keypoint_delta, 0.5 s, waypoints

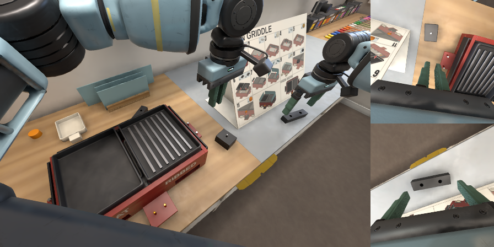R 413 375 393, 1 100 0, -93 1 -37, 110. L 84 280 318, -1 100 0, -81 -1 -58, 13. Base. Head 10 50. Camera 431, 0 77 64, 100 0 0

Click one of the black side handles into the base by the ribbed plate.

R505538496501501497499500502 L500500500
